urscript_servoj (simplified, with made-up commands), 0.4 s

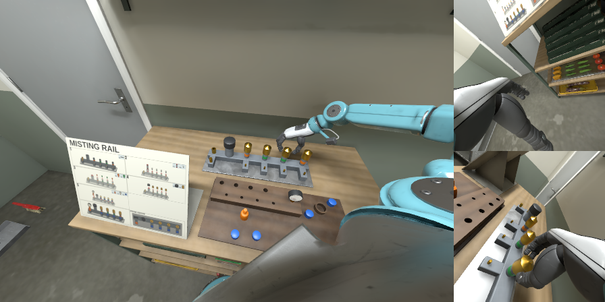R joints 65 95 -83 95 122 -40 -54, 386 -498 969, -1 0 -100, 82 57 -1, 39, tips 15 20 124, 24 73 125, 6 74 126. L joints -59 35 12 113 22 -15 15, 150 400 754, 0 0 -100, -100 0 0, 96, tips 15 12 123, 21 -106 124, 4 -106 125. Torso joints 373. Base. Head -30 46. Camera 117 -40 1431, 61 -35 -71, -50 -87 0
right: servoj([1.1271, 1.6501, -1.4491, 1.6588, 2.1304, -0.6981, -0.9446])
right: rq_move(151)
right: set_thumb([0.015, 0.020, 0.124])
right: set_index([0.024, 0.073, 0.125])
right: set_middle([0.006, 0.074, 0.126])
left: servoj([-1.0362, 0.6049, 0.2061, 1.9742, 0.3759, -0.2637, 0.2646])
left: rq_move(0)
left: set_thumb([0.015, 0.012, 0.123])
left: set_index([0.021, -0.106, 0.124])
left: set_middle([0.004, -0.106, 0.125])
set_torso([0.373])
set_base([0.000, 0.000, 0.0000])
set_head([-0.5200, 0.7945])

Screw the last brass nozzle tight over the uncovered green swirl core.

right: servoj([1.3073, 1.3568, -1.5180, 1.1976, 2.2563, -1.3931, -1.8182])
right: set_thumb([0.014, 0.019, 0.124])
right: set_middle([0.006, 0.075, 0.126])
left: servoj([-1.0353, 0.6055, 0.2053, 1.9725, 0.3763, -0.2630, 0.2647])
set_base([0.000, 0.000, -0.0001])
